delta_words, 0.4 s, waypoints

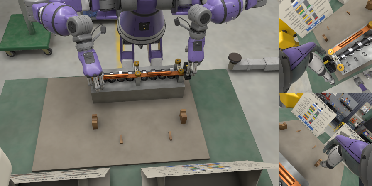R -151 786 723, 0 100 0, 34 0 -94, 31, tips 15 24 124, 24 70 126, 7 70 125, -10 40 66. L 221 830 892, -3 92 40, -8 -40 91, 96, tips 15 9 124, 24 -102 125, 7 -102 125, -10 -40 66. Base. Camera 1001, 1 76 65, 100 -1 0

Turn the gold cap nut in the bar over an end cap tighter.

R right 0 open 1t499500500i500500500m500500500r500500500 L right 2 down 52 away 2 tipnear 1 close 1t500500500m500499501r500500500
